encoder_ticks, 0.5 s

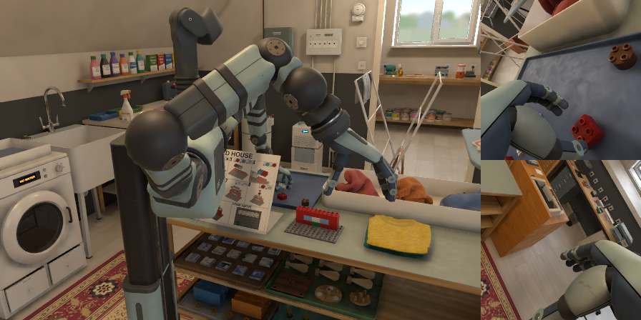R joints 170 59 50 103 84 -19 -53, 435 -355 442, 0 0 -100, 100 0 0, 81, tips 13 -10 103, 18 89 104, 3 90 105, -11 90 102. L joints 143 52 -51 110 -21 22 -28, 302 581 54, -2 -1 -100, -77 -64 2, 44, tips 12 -11 104, 20 -67 105, 6 -68 105, -8 -34 56. Torso joints 795. Base. Camera 311 -975 701, -12 94 -31, 99 12 -2
3980,2722,2616,3220,3001,1827,1449,81,13,-10,103,18,89,104,3,90,105,-11,90,102,3670,2635,1470,3294,1811,2303,1726,44,12,-11,104,20,-67,105,6,-68,105,-8,-34,56,795,0,0,2048

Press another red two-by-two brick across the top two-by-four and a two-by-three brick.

3980,2722,2616,3220,3001,1827,1449,81,13,-10,103,18,89,104,3,90,105,-11,90,102,3650,2666,1485,3278,1798,2315,1696,44,12,-11,104,20,-68,105,6,-69,105,-8,-34,56,795,0,0,2048
